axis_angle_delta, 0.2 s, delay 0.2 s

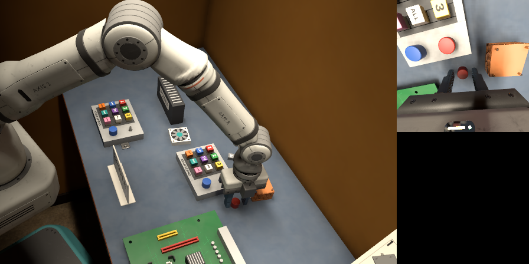R 499 -407 19, -1 0 -100, 89 -46 -1, 39. Camera -57 -707 880, 54 45 -71, 73 -68 12

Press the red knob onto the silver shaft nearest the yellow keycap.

position: 0.0 0.0 -0.1; gripper: 0.0
